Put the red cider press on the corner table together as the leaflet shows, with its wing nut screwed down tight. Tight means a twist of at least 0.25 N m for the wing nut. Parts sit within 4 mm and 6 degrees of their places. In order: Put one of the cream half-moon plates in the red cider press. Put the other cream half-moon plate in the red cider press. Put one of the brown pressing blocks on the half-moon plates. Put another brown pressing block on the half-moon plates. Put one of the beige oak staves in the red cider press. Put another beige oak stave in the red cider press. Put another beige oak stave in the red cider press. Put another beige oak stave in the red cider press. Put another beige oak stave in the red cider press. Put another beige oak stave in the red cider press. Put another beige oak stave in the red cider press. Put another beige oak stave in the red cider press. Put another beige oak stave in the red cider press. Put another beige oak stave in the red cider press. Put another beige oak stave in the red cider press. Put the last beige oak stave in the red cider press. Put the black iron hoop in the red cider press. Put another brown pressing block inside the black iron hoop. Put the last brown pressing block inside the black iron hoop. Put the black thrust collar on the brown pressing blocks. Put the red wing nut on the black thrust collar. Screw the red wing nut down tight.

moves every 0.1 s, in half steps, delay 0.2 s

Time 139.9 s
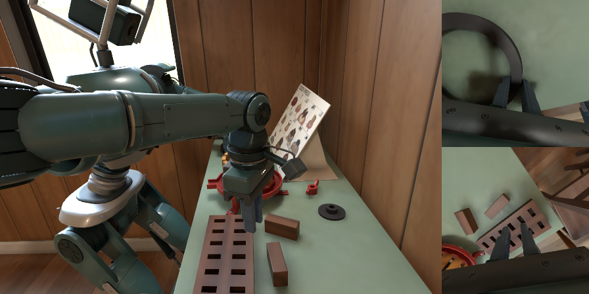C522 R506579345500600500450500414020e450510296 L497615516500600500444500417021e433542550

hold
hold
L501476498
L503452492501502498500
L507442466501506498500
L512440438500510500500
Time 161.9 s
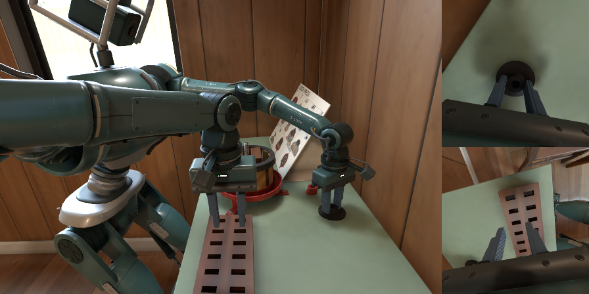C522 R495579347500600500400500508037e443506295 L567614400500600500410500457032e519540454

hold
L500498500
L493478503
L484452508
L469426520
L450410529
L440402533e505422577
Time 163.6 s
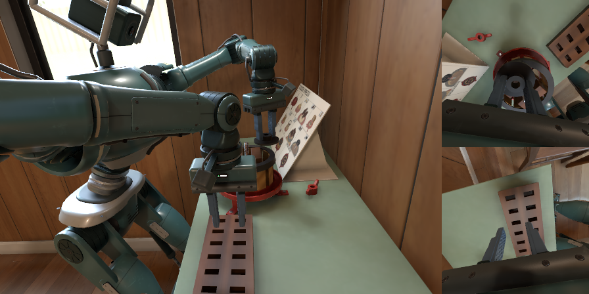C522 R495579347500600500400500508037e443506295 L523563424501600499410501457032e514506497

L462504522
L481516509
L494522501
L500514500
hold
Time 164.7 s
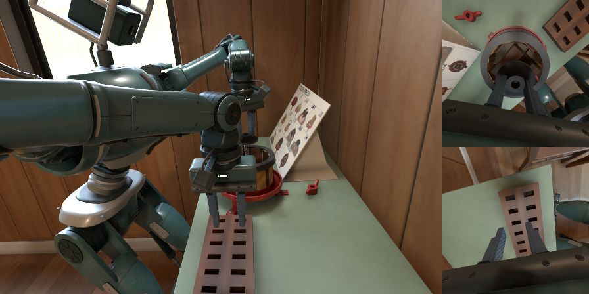C522 R495579347500600500400500508037e443505295 L512566431500600500410500457032e511505506

L500510500
L500510500
L499510502
L499510502
L500508500
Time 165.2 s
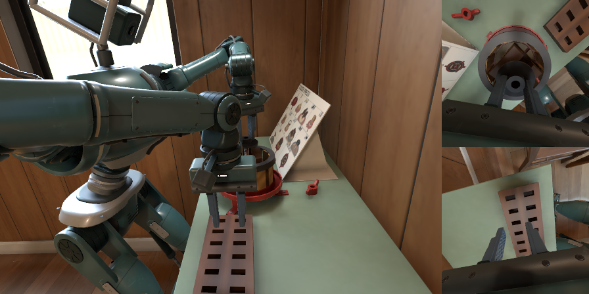C522 R495579347500600500400500508037e443505295 L512569431500600500410500457032e511507505

L500508500
L500510500
L500510500
L500510500
L500508500
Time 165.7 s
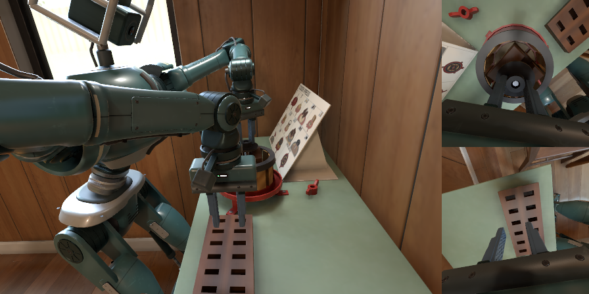C522 R495579347500600500400500508037e443505295 L512572431500600500410500457032e512508505

L500508500
L500510500
L500510500
L500508500
hold
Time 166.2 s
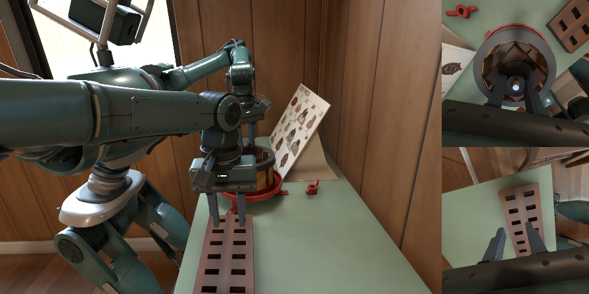C522 R495579347500600500400500508037e443505295 L512575431500600500410500457032e512510505

hold
hold
L500502500500500500511
hold
hold
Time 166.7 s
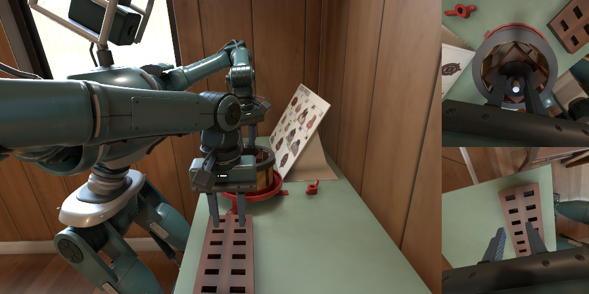C522 R495579347500600500400500508037e443505295 L512576431500600500410500457032e513510505

hold
L500488500
L500466500
L510456500500504500500e492476501
L528462498500514500500
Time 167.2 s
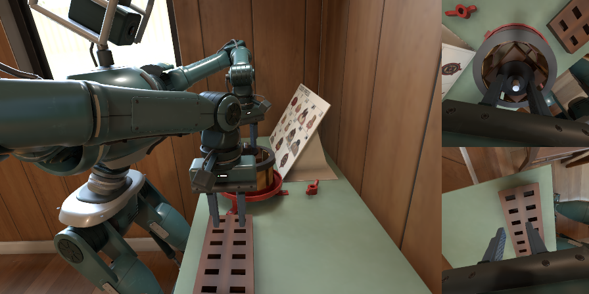C522 R495579347500600500400500508037e443505295 L512575431500600500410500457043e512510505

L556474493500530500503
L589484492500548500500
L607506490500560497500
L608534488500568497500
L604560488500572497500
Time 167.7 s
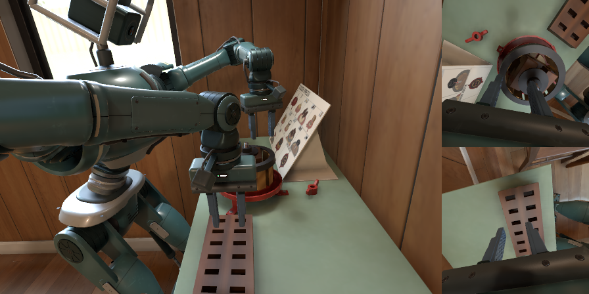C522 R495579347500600500400500508037e443505295 L527566430500600500401500483046e513508504

L593580490500570497500e521542463
L583592493500566497500
L575594491500562497500
L562594492500552497500
L542584496500536497500
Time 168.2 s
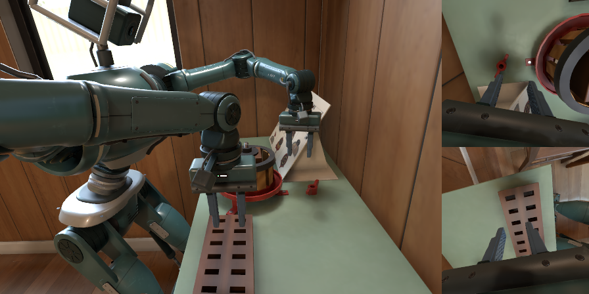C522 R495579347500600500400500508037e443505295 L553586427500600500411500546046e518519494

L521568498498520499500
L508548499
L501528498
L498512499
hold
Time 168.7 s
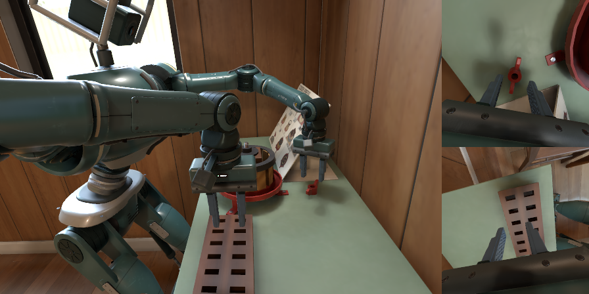C522 R495579347500600500400500508037e443505295 L561604426500600499425500566046e521531487

hold
L503522502501500498500
L507544505503500500500
L503546502
L502534501501500498469
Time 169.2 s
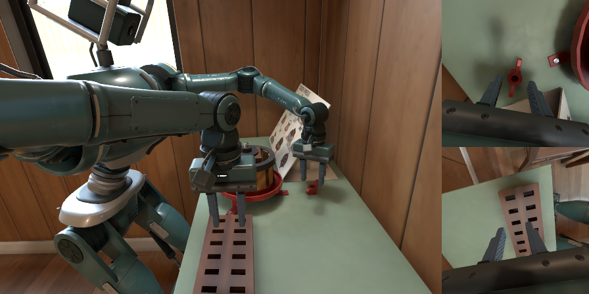C522 R495579347500600500400500508037e443505295 L561606427501600499425501566046e521533487

L500518500
L500508500500500500500
hold
hold
L500476500
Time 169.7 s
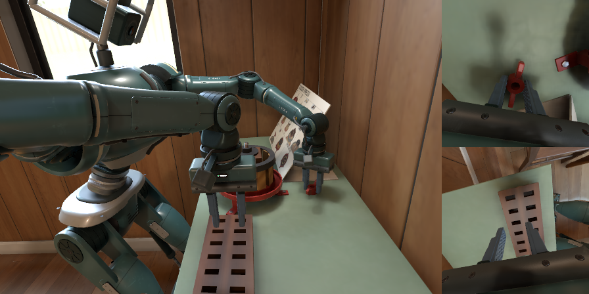C522 R495579347500600500400500508037e443505295 L562614427501600500425500566030e521537485

L500446500
L502410501
L499390502e498440513
L493388500500496500500
L482400502500488500500
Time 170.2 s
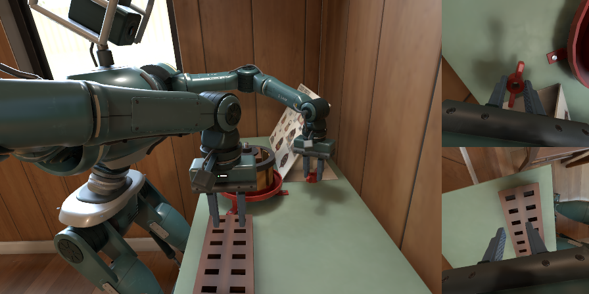C522 R495579347500600500400500508037e443505295 L562603427501600500425500566030e521531487

L449420506499470502500
L418438508500452503500
L400448510500440503500
L391450509499434502500
L388452509498434503500e477462540
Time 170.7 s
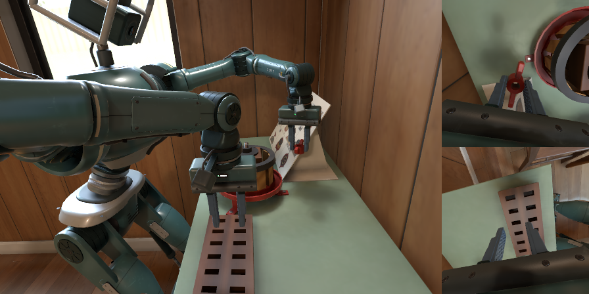C522 R495579347500600500400500508037e443505295 L551579428501600500412501548030e518518495

L388452509499434504500e476458530
L398456509500438503500
L414464508500446503500
L438480505500462503500
L459498503499476502500
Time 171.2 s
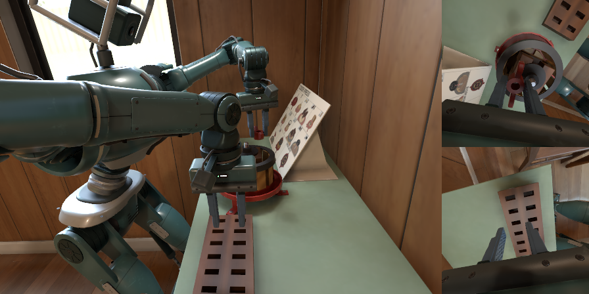C522 R495579347500600500400500508037e443506295 L519564431501600499402501483030e512507505

L478514499499488502500
L493522500
L500516500
L500504500500500500500
hold
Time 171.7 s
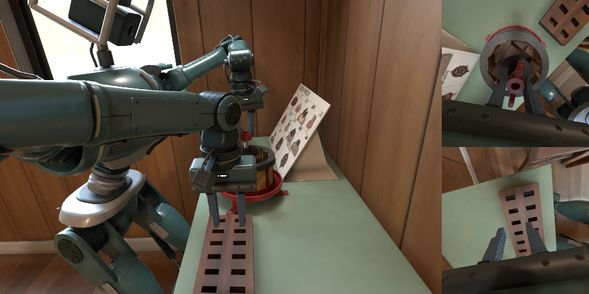C522 R495579347500600500400500508037e443506295 L511566432500600499405500467030e511506506

hold
L501500498
L501504498501498498500
L501506496503498500500
L500508497
L501508498
L500506500
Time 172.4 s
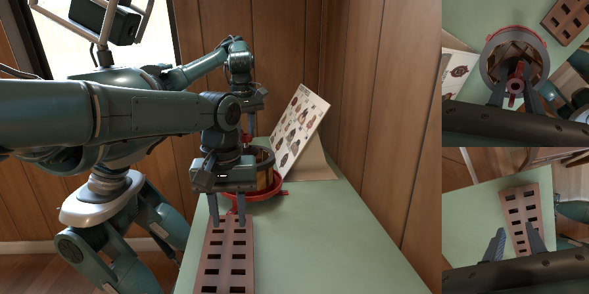C522 R495579347500600500400500508037e443506295 L511567431501600500406501466030e511506505

L498506499
L500506500
L500498500
hold
hold
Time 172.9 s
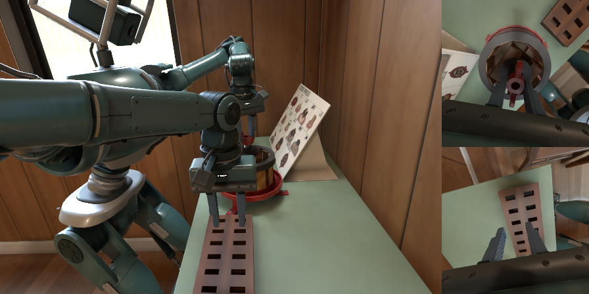C522 R495579347500600500400500508037e443506295 L512568431500600500406501466030e512507505

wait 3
L498500499500520500500
L498500499500542500500
L498502499500570500500
L498502499500596500500
L498502499498606499500e503512500
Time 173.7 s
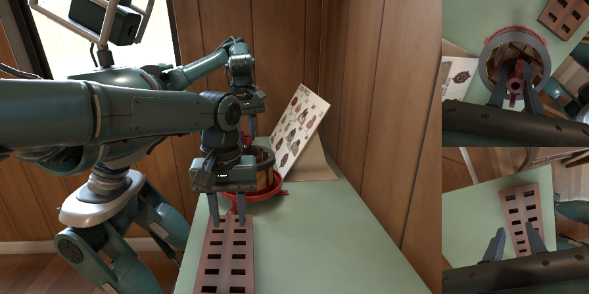C522 R495579347500600500400500508037e443506295 L512568431500600501403501476030e512508505

L497502498498606499500
L496502499498606499500
L496502499498608499500e502514504
L496502499498608499500
L496502499498608499500
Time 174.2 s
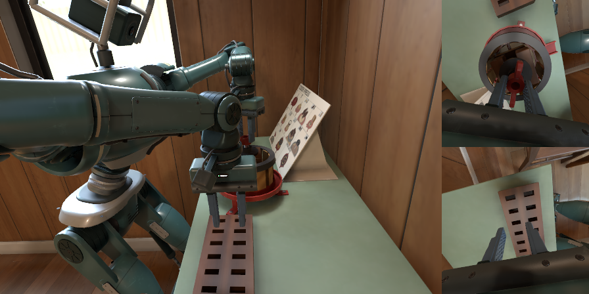C522 R495579347500600500400500508037e443506295 L512569431501600500428500570030e513512505

L494502501500608500500e502510504
L494502501500608500500
L494502501499608502500
L495502504499600502500
L495502504499562502500
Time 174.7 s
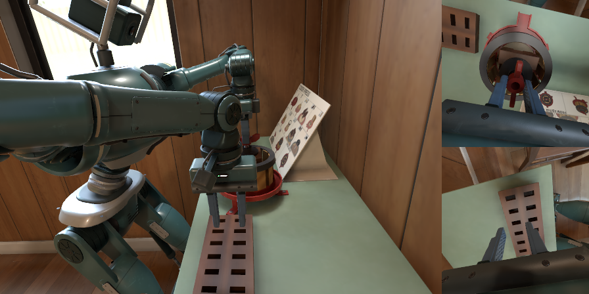C522 R495579347500600500400500508037e443505295 L512569431501600500522500598030e514515505

L495500504499522502500
hold
hold
L499498502500500500500
hold
hold
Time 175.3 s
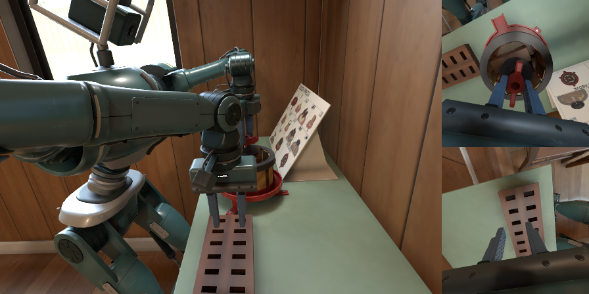C522 R495579347500600500400500508037e443505295 L512569431501600499565500576030e514517506

hold
L500498500
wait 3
L500500500500500500540
L500500500500500500540
L500500500500500500540
L500500500500500500540
L500500500500500500535
hold
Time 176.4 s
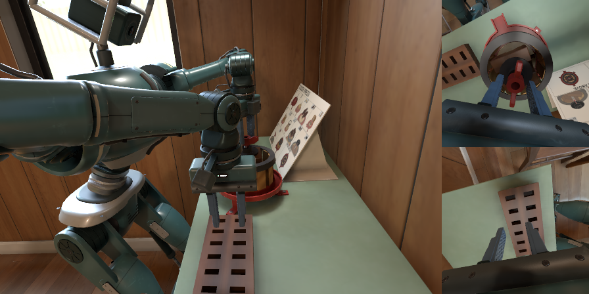C522 R495579347500600500400500508037e443505295 L512569431501600499565500576043e514517506

hold
hold
L501500491500496500500
L513504453502476501500
L520506419503456502500
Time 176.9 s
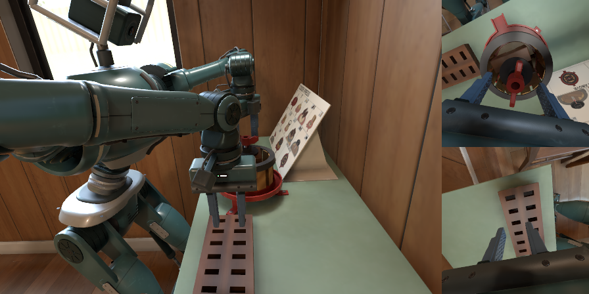C522 R495579347500600500400500508037e443505295 L512569431501600499565500576082e514517506

L502504413502448501500
L476502429500446500500
L454500461497446500500
L449500493499446502500e499484492
L461500531499446502500e492484529
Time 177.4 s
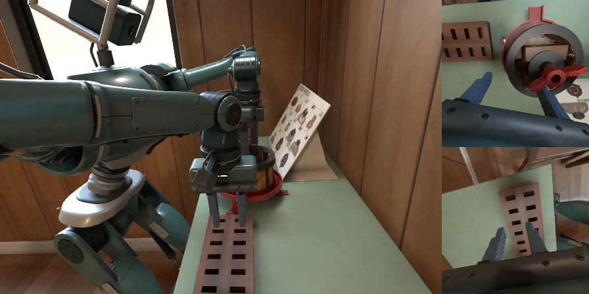C522 R495579347500600500400500508037e443505295 L513570413500600501531499595083e519516487

L482500561500446500500
L517500573500446500500
L548502571500448500500
L578502550500446500500
L593502521502446501500
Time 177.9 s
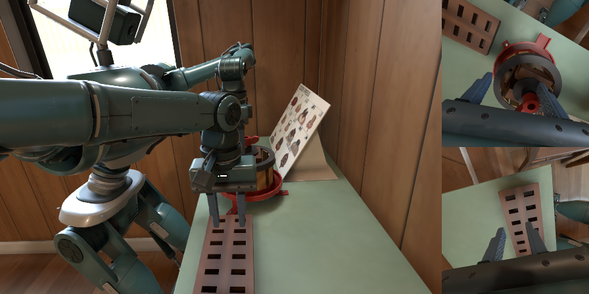C522 R495579347500600500400500508037e443505295 L506570422500600500480500598082e517513496

L585502487502448501500
L565502460501448498500e515490452
L531500446501448498500
L496500446500448500500
L464500465500448500500
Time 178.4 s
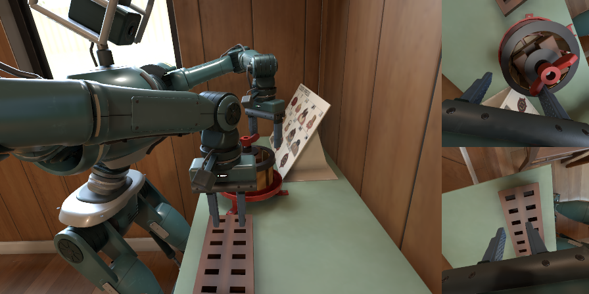C522 R495579347500600500400500508037e443505295 L527570425500600500434499575083e516514498

L443500494498448499500
L438500532498446499500
L451502566500446500500
L478502587500446503500
L510500593500446503500e461502590
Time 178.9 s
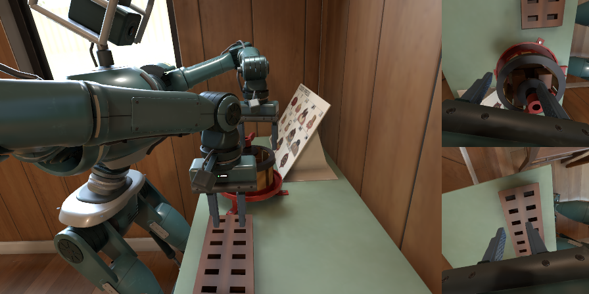C522 R495579347500600500400500508037e443505295 L518570420501600500406501533082e517512495

L542500579500446500500
L562502554500448500500
L566502517502448501500
L556502486503448500500
L529500459501448498500
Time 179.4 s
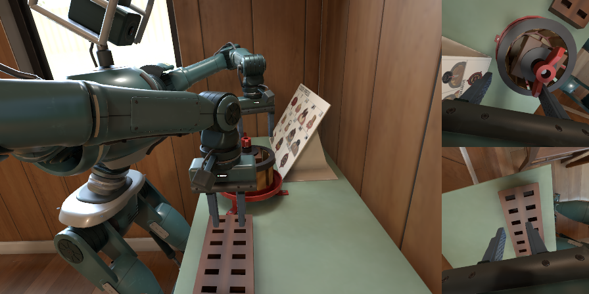C522 R495578347500600500400500508037e443506295 L522571441500600499402500482083e508513515

L494500447500446500500
L456500454500446500500e512480462
L429502472500448500500e502478484
L415500506500448500500e489484512
L415500538499446502500e476490542
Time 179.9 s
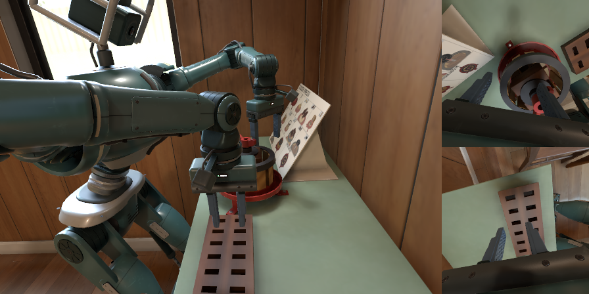C522 R495579347500600500400500508037e443505295 L526571432500600501423500436082e513510505

L437500566499446502500
L465502581502446501500
L501502574502446501500
L530502558502448501500
L547500523499448502500
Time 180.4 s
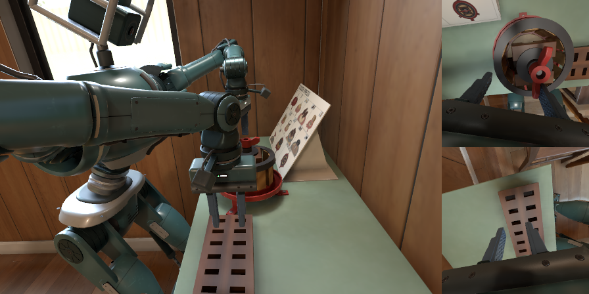C522 R495579347500600500400500508037e443506295 L508571443501600500465500406083e505509518

L549500486500446500500
L532502451502446501500e534478448
L506502429502448501500
L470500425500448500500
L440502433500446500500
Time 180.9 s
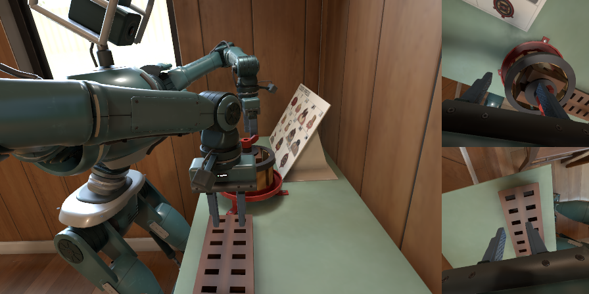C522 R495578347500600500400500508037e443505295 L517572448500600500511500401082e504510519

L417502461500446500500
L420500485500452500500
L473500496499472502500
L531502495e500500500
L557502496500498500500
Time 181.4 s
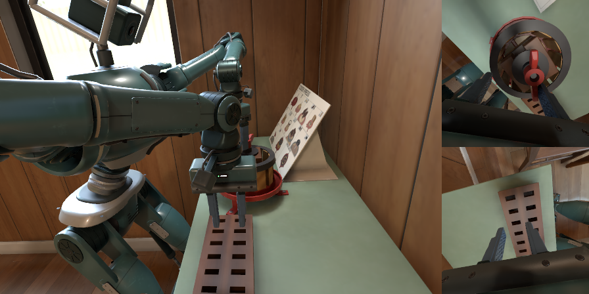C522 R495579347500600500400500508037e443505295 L502572432501600501561500420082e510503505

L552500495
L531502497
hold
hold
L500498500500508500468
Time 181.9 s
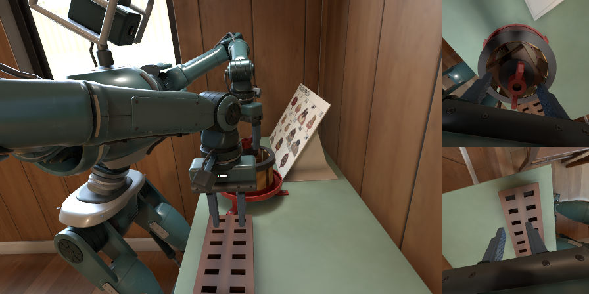C522 R495579347500600500400500508037e443505295 L511572431500600500564500423082e511504504

L498496499500544500500
L497496498500576500460
L498498499500556500460
L500500500500520500460
L501500498500504500466
